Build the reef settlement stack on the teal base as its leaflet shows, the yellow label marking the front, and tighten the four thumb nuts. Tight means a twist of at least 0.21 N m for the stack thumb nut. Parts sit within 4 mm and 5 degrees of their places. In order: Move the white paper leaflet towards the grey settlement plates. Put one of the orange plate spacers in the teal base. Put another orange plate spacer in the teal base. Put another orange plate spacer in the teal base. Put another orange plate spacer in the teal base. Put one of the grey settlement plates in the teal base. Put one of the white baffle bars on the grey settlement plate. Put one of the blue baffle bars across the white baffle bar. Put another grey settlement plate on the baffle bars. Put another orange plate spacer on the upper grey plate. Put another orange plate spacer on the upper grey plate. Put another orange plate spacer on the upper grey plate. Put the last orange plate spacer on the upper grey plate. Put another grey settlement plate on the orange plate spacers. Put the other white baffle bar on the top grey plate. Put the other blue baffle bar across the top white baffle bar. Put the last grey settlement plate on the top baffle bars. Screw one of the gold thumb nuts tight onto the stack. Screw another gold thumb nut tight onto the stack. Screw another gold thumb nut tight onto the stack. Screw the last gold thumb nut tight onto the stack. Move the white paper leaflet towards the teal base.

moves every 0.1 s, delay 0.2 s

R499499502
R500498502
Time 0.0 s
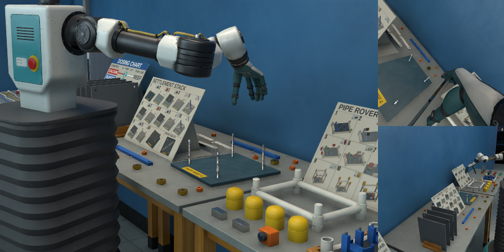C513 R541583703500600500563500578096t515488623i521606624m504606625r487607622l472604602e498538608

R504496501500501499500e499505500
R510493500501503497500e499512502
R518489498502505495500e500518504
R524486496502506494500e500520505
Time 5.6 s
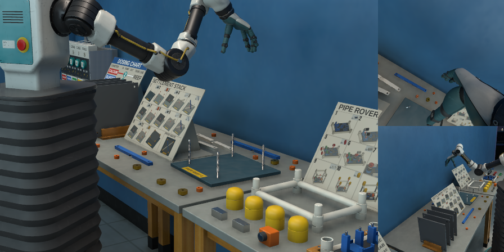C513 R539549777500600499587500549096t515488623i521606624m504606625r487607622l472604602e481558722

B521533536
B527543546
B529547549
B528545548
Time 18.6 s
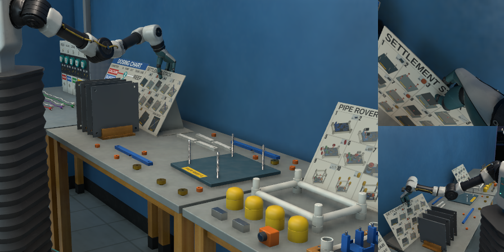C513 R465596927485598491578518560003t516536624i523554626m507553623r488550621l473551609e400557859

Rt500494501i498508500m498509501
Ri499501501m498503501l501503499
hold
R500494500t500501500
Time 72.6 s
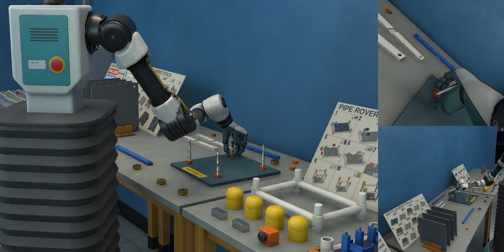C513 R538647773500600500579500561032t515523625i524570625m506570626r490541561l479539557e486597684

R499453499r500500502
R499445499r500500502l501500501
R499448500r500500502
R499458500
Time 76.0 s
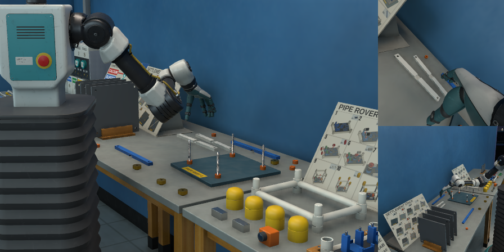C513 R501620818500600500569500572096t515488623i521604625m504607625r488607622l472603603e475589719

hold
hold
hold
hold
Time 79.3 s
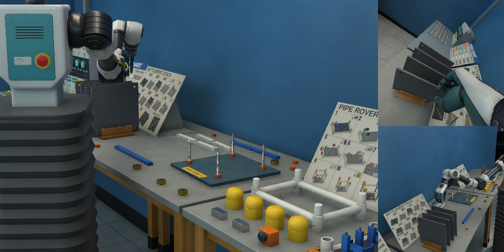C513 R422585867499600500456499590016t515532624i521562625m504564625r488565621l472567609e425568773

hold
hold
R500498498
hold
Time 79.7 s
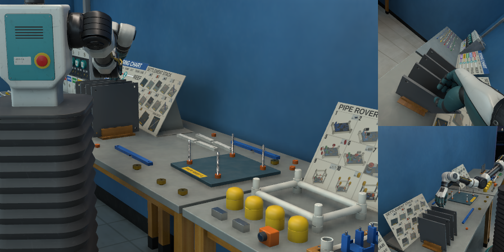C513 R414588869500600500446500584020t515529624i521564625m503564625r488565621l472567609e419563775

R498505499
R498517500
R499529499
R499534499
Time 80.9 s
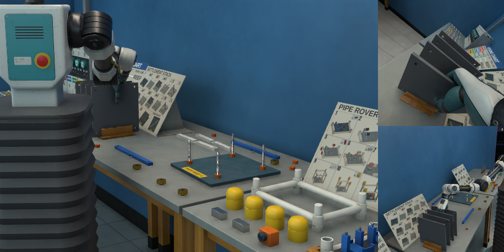C513 R414614869500600500446500584020t515529624i521564625m503564625r488565621l472567609e419570772

R499498499t500505500i500497500m501495500r500495500l500495500
hold
Rt500505500i500496500m500495500r500495500l500495500
Rt500505500i500496500m500495500r500495500l500495500
Rt500504500i500496500m500495500r500495500l500495500
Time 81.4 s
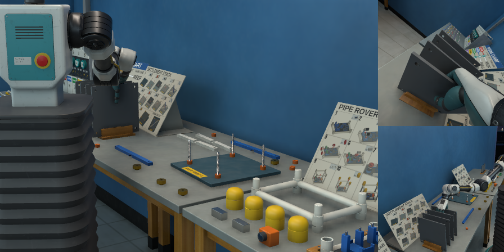C513 R414614870500600500446500584012t515534624i521561625m504560625r488560622l472562609e419570772

Rt500505500i500496500m500495500r500495500l500494500
Rt500505500i500496500m500495500r500495500l501494500
Rt500500499i500496501m500501500r500495500
Rt500500499i500496500m500501499r500500499
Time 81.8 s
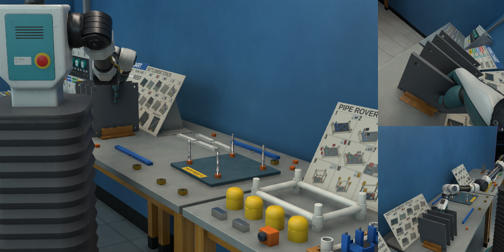C513 R414613870500600500446500584004t515537625i521557625m504555626r488555622l472555609e419570772

Ri500495500r500501499
Rt500511497i500498498m500496499r500498499l500497500
Rt501517496i500495498m500494499r500499500
Rt502521493i499493496m500494498l500499499
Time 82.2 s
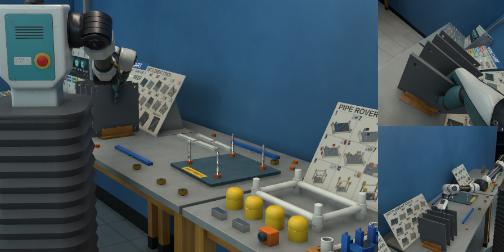C513 R414613870500600500446500584004t515535625i521553626m504555625r487554621l473553610e419570772

Rt502519494r500498499l501497499
Rl501497499
Ri500492497l501498499
Rl502497499
hold
Rm501495498l501498499
R499496499
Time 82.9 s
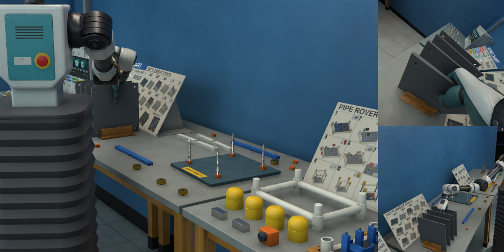C513 R414614870500600500446500584001t515538625i521554625m504554625r487554621l473553610e419570772

R499482499
R498467498500502500500
R498456496498506498500
R497455492493511496500
R496461490490516495500
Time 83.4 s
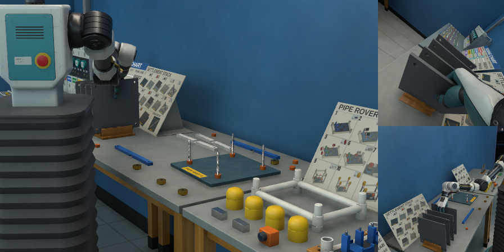C513 R414604869501600498449502586002t515537625i521554625m504554625r487554621l473553609e419569772

R495469488487519494500t500517493l499501500
R494476487486520495500
R494478487487521497500
R493482487488522498500
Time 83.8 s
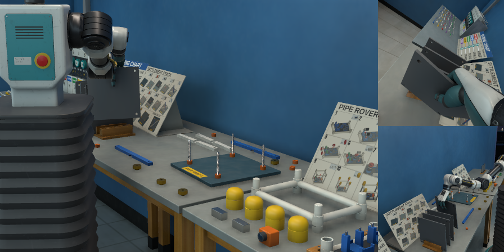C513 R413592864505598481472520594001t516538625i521555626m504554626r487553621l473552609e413562775

R492485487487522500500
R490487488487522501500
R490489489488522502500m500494497
R488492490488522503500
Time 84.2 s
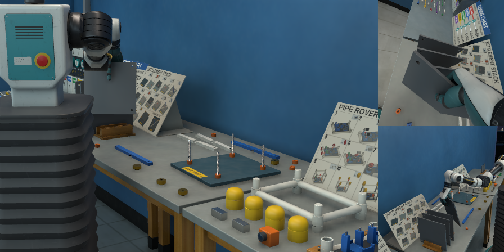C513 R410586859496593463501537593001t516538625i521555626m504554626r487553621l472552609e409555778

R489493491489522504500
R488495492489522504500
R488496493489522504500
R487496494490522505500
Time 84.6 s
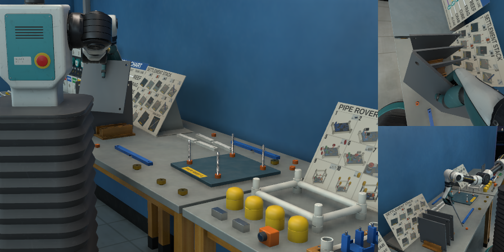C513 R405585855479586453527551581001t516538625i521555626m504554625r487553621l472552609e408548780

R487496494491523506500
R487496495492523506500
R487496496492523507500
R487496498492522508500
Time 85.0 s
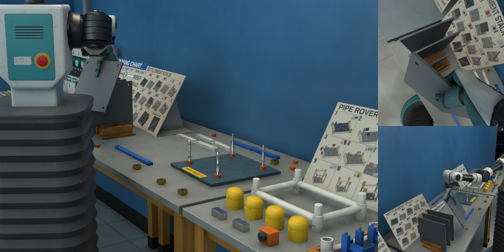C513 R399584854457577453546564562001t516538625i521555626m504554625r487553621l472552609e408543781

R487496500492522509500t499517494
R487495501493522510500
R487495501494522512500
R487494502494521513500
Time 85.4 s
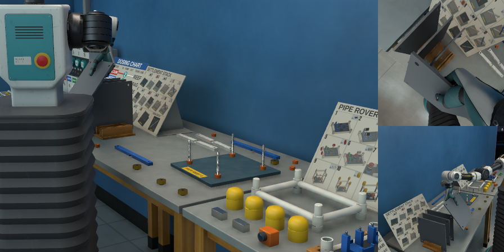C513 R393583855434565462553576539001t516538625i521555626m504554625r487553621l472552609e409540782

R487494502494519514500
R487493503495519516500
R486493503495519517500
R486491504496518518500m501493496
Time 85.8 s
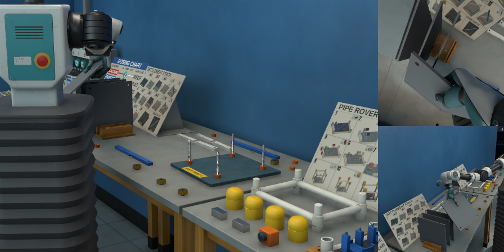C513 R387581857415548479545587518001t516538625i521555626m504554625r487553621l472552609e412546781

R486489504497517519500
R486489504497516519500
R485489504498516520500
R484488505500516520500
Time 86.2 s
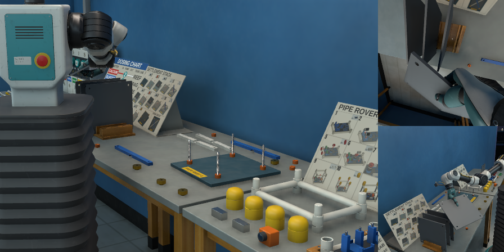C513 R381577860403524500524597504001t516539625i521556626m505554625r487553621l472552609e415557778

R485487504502516520500
R486485503503516520500
R487484502504516520500
R489484502504514518500
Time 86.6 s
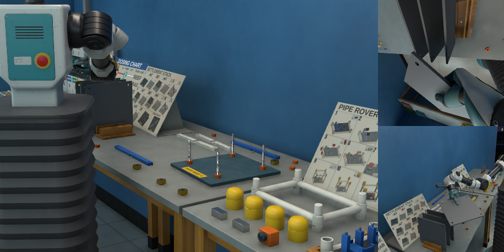C513 R375572864403497523498600503001t516539625i521556626m505554625r487553621l472552609e416569772

R490485501504512515500
R494490500502508509500
R497495499501503504500
hold
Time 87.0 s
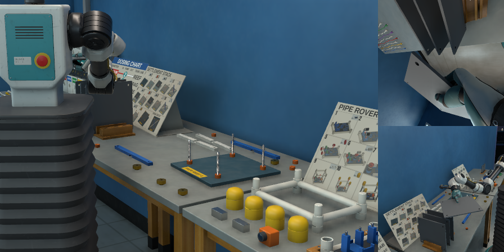C513 R372566865411477539479597509001t516539625i521556626m505554625r487553621l472552609e414578766

hold
hold
R498497498501500501500
hold
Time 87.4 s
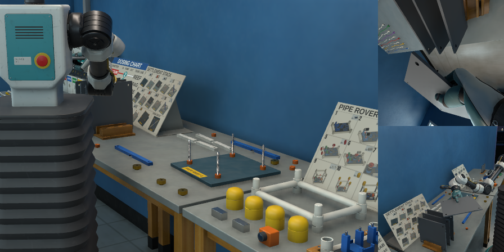C513 R372566865411477539479597509001t516539625i521556626m505554625r487553621l472552609e415578766

B501502496
B502505489
B503508481
B505511473
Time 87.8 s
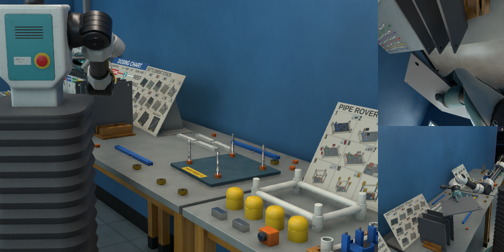C513 R373566865411476539478597510001t516539625i521556626m505554625r487553621l472552609e415579766

B506514466
B507517458
B509520451
B511523445
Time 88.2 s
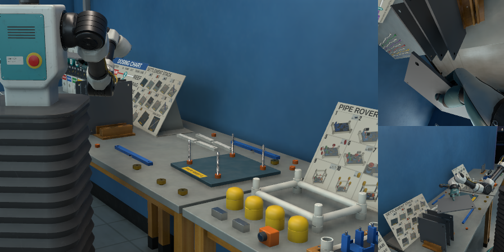C513 R384566868416476548480597512001t516539625i521556626m505554625r487553621l472552609e415578764

B511525440
R499498500500500501500 B512527434
B514529429
B515531425
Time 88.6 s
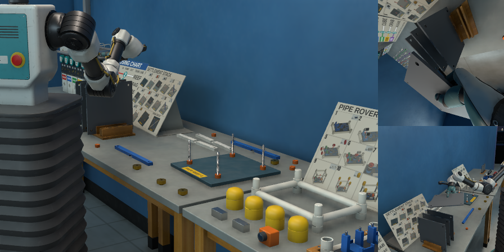C513 R404566868426476563482597516001t516539625i521556626m505554625r487553621l472552609e416578761

B515532421
B516533418
Rt498516494m500492496r501499500 B516534417
B516534415
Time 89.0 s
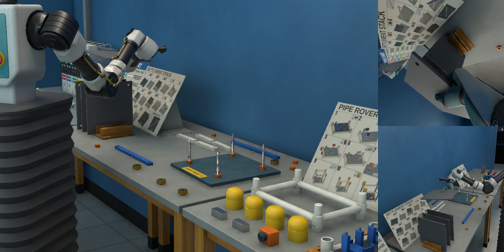C513 R426566865440476576485597519001t516539625i521556626m505554625r487553621l472552609e417578758

B517534414
B517534416
B516535417
B515533419
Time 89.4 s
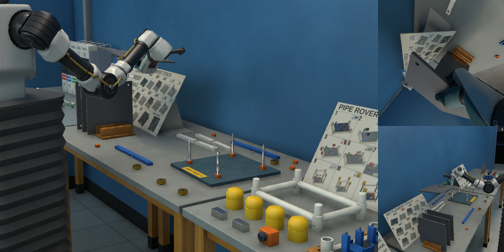C513 R456566853464476590491597522001t515539625i521556626m504554625r488553621l472552609e417578752

B515532421
B515530425
B514529429
B513527434
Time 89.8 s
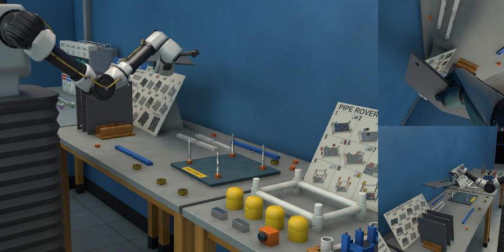C513 R477566837486476596497597524001t515539625i521556626m504554625r488553621l472552609e415578748

B511525438
B510523444
B509520452
B508518458
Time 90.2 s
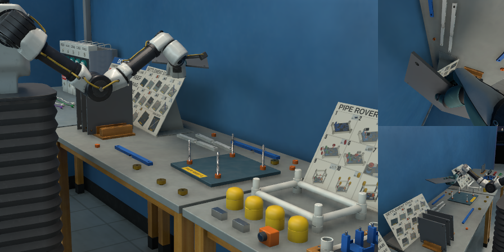C513 R490566821504476597501597524001t515539625i521556626m504554625r488553621l472552609e413578745

B506514465
B505512472
B503508481
B502505489
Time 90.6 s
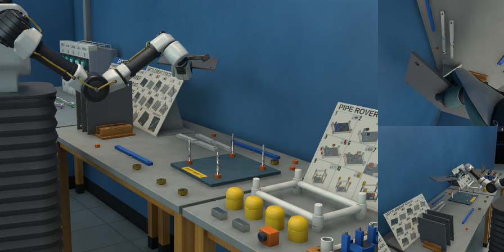C513 R497566811515476596503597524001t515539625i521556626m504554625r488553621l472552609e412578743

hold
hold
hold
hold
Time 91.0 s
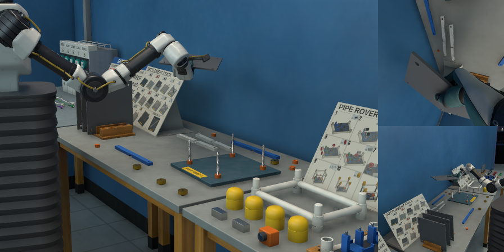C513 R498566809516476596504597524001t515539625i521556626m504554625r488553621l472552609e411579743

hold
R504506488499505501500
R510514473498510501500
R515524457497515502500
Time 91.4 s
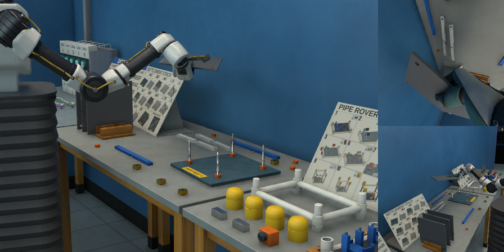C513 R498566808517476596504597524001t515539625i521556626m504554625r488553621l472552609e411578743

R517526449496518501500
R517530446496520502500
R516529447496520501500
R515529447496520502500
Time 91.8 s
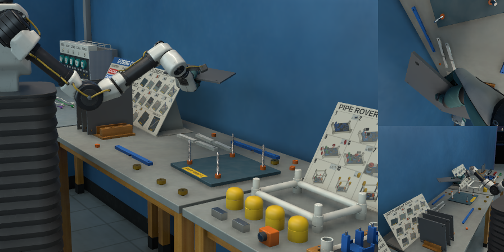C513 R507579787541483589506599516001t515539625i521556626m504554625r488553621l472552609e407587733

R514528445496520502500
R513527445497520502500
R512527445498520501500
R510527444498520501500
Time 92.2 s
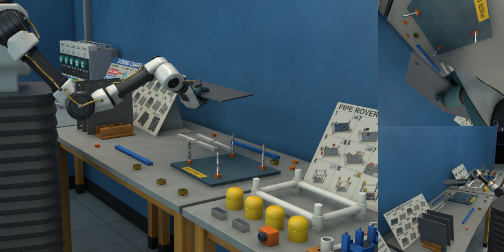C513 R513590767562489578506599509001t515539625i521556626m504554625r488553621l472552609e403591725

R508526445498520501500
R506522452499517502500
R505517463500514501500
R502508479500508500500
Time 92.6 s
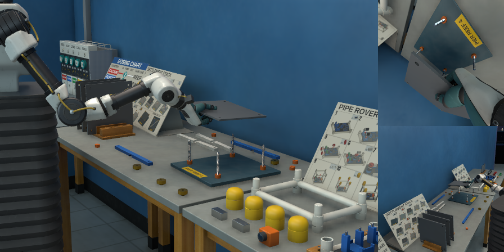C513 R519604741583493556505600504001t515539625i521556626m504554625r488553621l472552609e398595714

R500502493
hold
hold
hold
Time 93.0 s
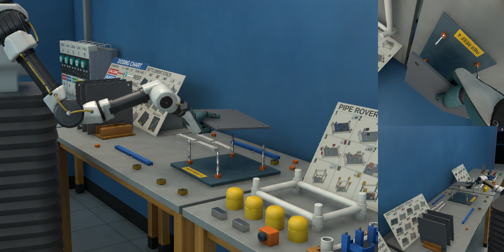C513 R520607735586494550505600503001t515539625i521556626m504554625r488553621l472552609e397596712

hold
R498496501
hold
hold
hold
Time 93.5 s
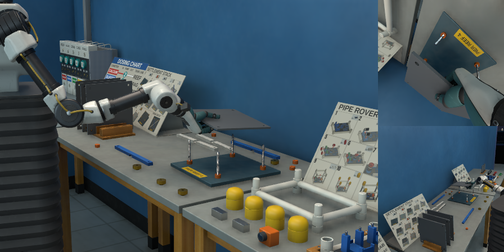C513 R520606735586494550505600503001t515539625i521556626m504554625r488553621l472552609e397596712

R499503500500500499500t499514495i500494498r500498499
R499508500t499512496i500495498m500493497
R498507500t499510496i500496498m500494497r500499499
R498501501t499509497
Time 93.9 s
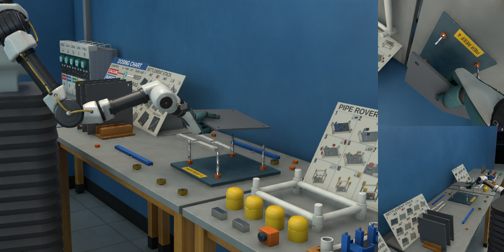C513 R520608735586494550505600503001t515539625i521556626m504554625r488552621l472552609e397596712

Rt498508498i499495499m501495498
Rt498507498i499495499r500501500
hold
R499502501498500498500m500495498
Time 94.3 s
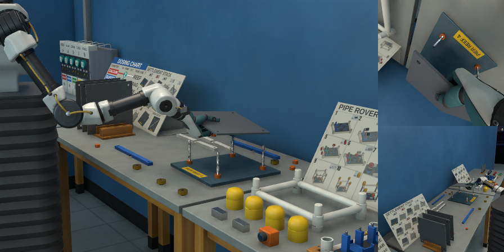C513 R520609735586494550505600503002t515539625i521557626m504554625r488552621l472552609e396596712

R500513501496500496500t498506498r500501501
R499522502494500495500i500495499m500496498
R499525501493501494500t499506498
R499522501494501494500i500495498
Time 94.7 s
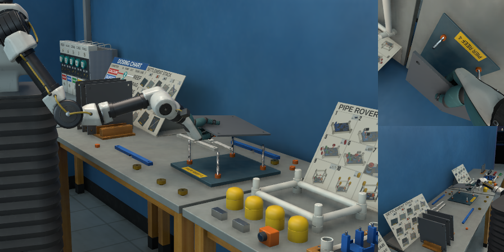C513 R520613735586493550508600499002t515539625i521557626m503555626r488554621l472552609e396596713

R499518501495500495500r500499500
R499514501m501494497
R499511501499500498500
R499507501
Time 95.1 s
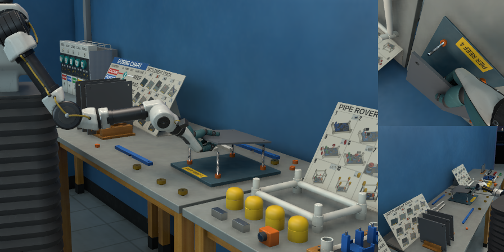C513 R520623736586492551515598491003t515539625i521558626m503556626r488554622l472552609e394598716

hold
hold
hold
R498497501500500500500
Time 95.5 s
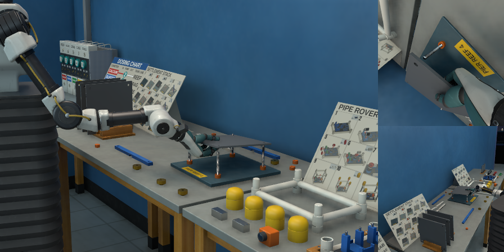C513 R520626736586491551516598491003t515539625i521558626m504556626r488554622l472552609e394598717

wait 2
R499493500501500500500
R498489500503501501500t500505498i500494498
R498490500504501502500
R497496500505501502500i500495499
